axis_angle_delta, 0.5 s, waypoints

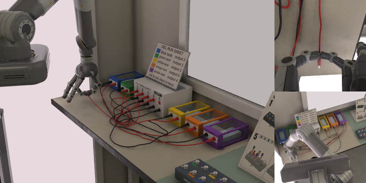R 306 461 819, -4 -2 -100, -93 -37 5, 0, tips 0 -13 158, 30 108 170, 0 8 160, -30 109 169. Base. Camera 293 -1493 1590, 13 92 -36, 99 -14 -1

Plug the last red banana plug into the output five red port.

position: 1.6 -1.7 6.7; rotation: -0.11 0.20 -0.97 8.3; thumb: 0.0 0.6 -0.3; index: 0.0 -1.1 0.6; middle: 0.0 -0.9 -0.5; ring: 0.0 -1.0 0.6
base: 0.0 0.0 0.0
